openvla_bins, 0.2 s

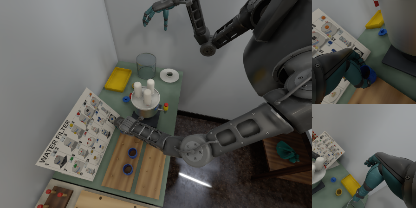R -3 -420 756, -28 58 76, -94 -3 -33, 96, tips 15 -12 123, 21 106 124, 4 106 125, -13 107 122. L -204 150 891, -3 57 82, 74 56 -36, 46, tips 15 -15 124, 21 -76 125, 4 -76 125, -12 -70 121. Base. Camera 1638, 3 -57 -82

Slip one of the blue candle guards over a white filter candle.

128 128 128 128 128 128 255 128 128 128 128 128 128 128 128 128 128 128 128 128 119 116 128 126 126 81 128 128 128 128 128 128 128 128 128 128 128 128 128 128 128
